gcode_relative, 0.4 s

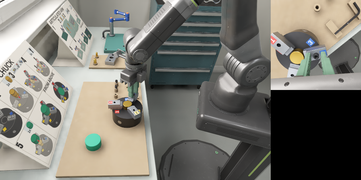R 447 123 111, 0 -1 -100, -30 -95 1, 22. Base. Camera 275 678 602, 22 -74 -64, -95 -31 4

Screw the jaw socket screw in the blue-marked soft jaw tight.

G91 G1 X0.4 Y-0.4 Z-0.8 A0.4 B-0.2 C0.0 S0.0
